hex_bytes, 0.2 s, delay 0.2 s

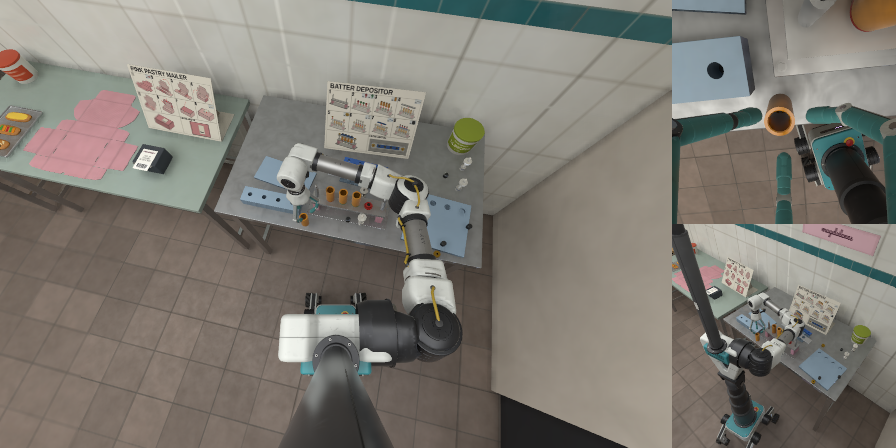R -133 985 433, 1 100 0, 66 -1 -75, 48, tips 0 -31 200, 27 15 199, -26 15 199. Base. Head 0 69. Camera 1095, 0 93 36, 100 0 0

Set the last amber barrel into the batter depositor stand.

800800800800800800B90800800800800800800800800800800800800800800
